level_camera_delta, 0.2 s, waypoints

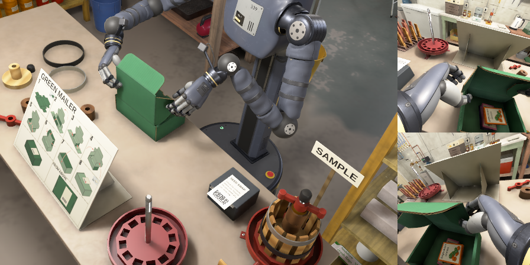R -178 989 1149, 57 59 -57, -70 -1 -71, 1, tips 15 41 123, 21 56 124, 5 56 123, -12 57 121, -27 57 109. L 8 963 1046, -68 70 21, 29 -1 96, 43, tips 15 -19 124, 18 -78 124, 4 -75 125, -12 -75 122, -27 -78 109. Base. Camera 1140, 7 73 68, 100 -10 0

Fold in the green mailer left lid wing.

R501506500501500500499t497519491i499490496m500489493r500496498l500501500 L508508467503530505506t500504500i503500501m500497500r500495500l500497500 B500500500
